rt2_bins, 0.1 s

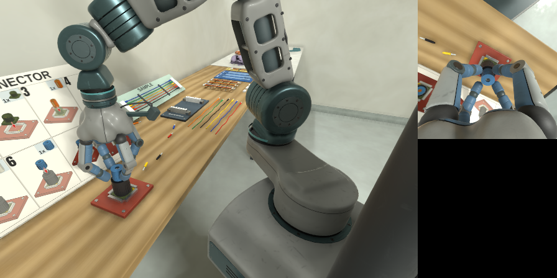R 389 260 85, 0 0 -100, -18 98 0, 36, tips 0 -28 157, 28 0 157, 0 28 157, -29 0 157. Base. Camera -52 361 405, 66 -56 -51, -64 -77 1

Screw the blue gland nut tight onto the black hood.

0 128 128 128 128 129 167 197 128 128 128 128 128 128 128 128 128 128 128 128 128 128 128
